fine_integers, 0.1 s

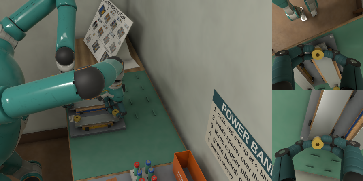R 496 -58 868, 0 0 -100, -41 91 0, 18, tips 0 -20 130, 12 16 131, -12 14 131. L 324 57 865, 0 0 -100, 44 90 0, 19, tips 0 20 129, 12 -15 130, -12 -16 131. Base. Camera 331 -1036 1690, 20 79 -58, 97 -24 1
49619,-5779,86778,-6543,30689,61,1800,0,-1978,12975,1152,1632,13125,-1151,1432,13051,32372,5708,86504,-7141,-30541,-14,1870,0,2019,12917,1151,-1546,13043,-1152,-1575,13056,0,0,0

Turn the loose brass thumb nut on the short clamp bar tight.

49571,-5739,86789,-1834,31342,120,1635,0,-1979,12924,1151,1633,13074,-1152,1434,13001,32398,5726,86522,-7133,-30543,-2,377,0,1732,12795,1152,-1309,12915,-1151,-1301,12927,-6,2,0
